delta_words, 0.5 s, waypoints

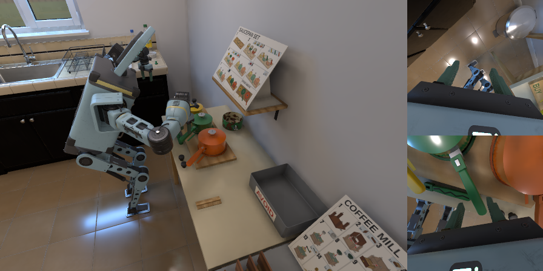R -114 728 989, 0 100 0, 74 0 -67, 51. L -460 667 1607, -1 100 0, 86 1 -50, 70. Base. Camera 1602, -1 62 79, 100 1 0

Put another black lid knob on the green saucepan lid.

R left 16 down 41 near 119 ccw 43 L right 0 tipaway 0 B500500500
